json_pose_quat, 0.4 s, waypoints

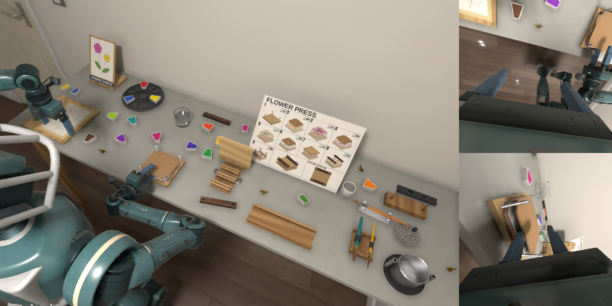R 466 5 67, 97 0 -25, 25 0 97, 46. L 372 284 289, 0 0 -100, 0 -100 0, 110. Base. Camera -21 -531 1046, 58 23 -78, 42 -91 4
{"right": {"position": [0.466, 0.005, 0.067], "rotation": [0.434, 0.560, 0.559, 0.431], "gripper": 0.046}, "left": {"position": [0.372, 0.284, 0.289], "rotation": [0.000, 1.000, 0.001, 0.000], "gripper": 0.110}, "base": [0.000, 0.000, 0.000]}

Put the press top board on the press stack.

{"right": {"position": [0.448, 0.005, 0.100], "gripper": 0.033}}
